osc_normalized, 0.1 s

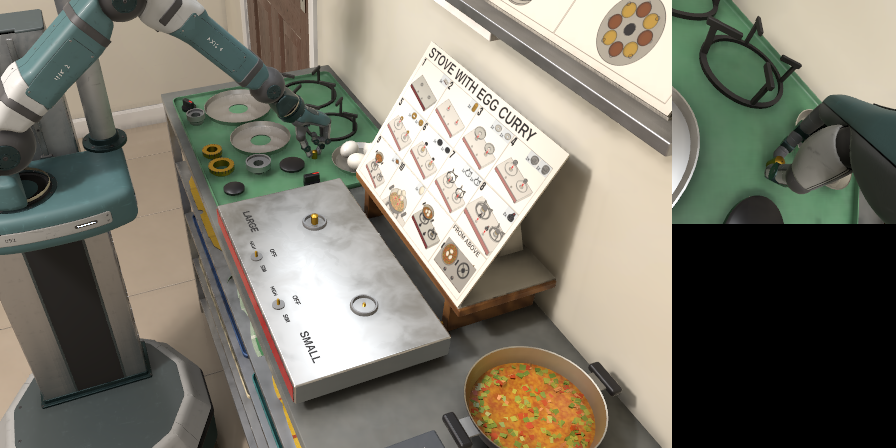R -33 625 24, 0 0 -100, -12 99 0, 0, tips 15 36 124, 16 59 125, 6 44 68. Base. Camera 1222 179 887, -72 29 -63, 37 93 0

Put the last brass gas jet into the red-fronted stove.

[0.000, 0.001, 0.002, 0.000, 0.000, 0.000, 0.99, 0.000, 0.000, 0.000, 0.002, -0.008, -0.001, 0.000, 0.000, 0.000, 0.000, 0.000, 0.000]
